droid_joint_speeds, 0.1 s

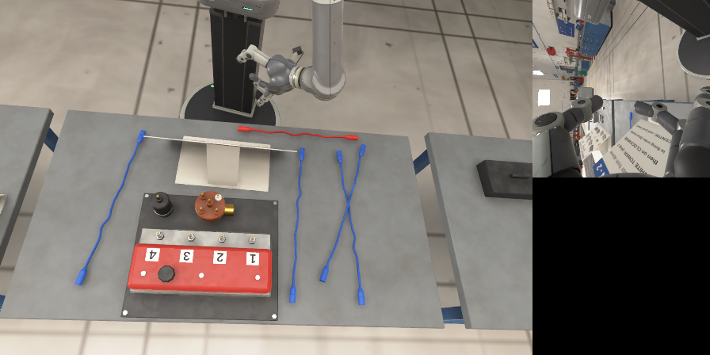R joints -52 47 -13 98 -57 115 -71, 393 148 270, -31 -84 -44, -1 46 -89, 49, tips 0 -42 168, 30 123 158, 0 30 160, -30 123 158. Torso joints 898. Base. Camera 1115 282 1055, -43 1 -90, -22 97 11

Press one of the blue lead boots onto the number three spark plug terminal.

[-0.22, 0.02, -0.02, -0.11, 0.51, -0.13, 1.28, 0.75, 0.000, 0.023, 0.005, 0.000, 0.000, 0.000, 0.000, 0.000, 0.000, 0.000, 0.000, 0.000, 0.001, 0.000, 0.000, 0.00]
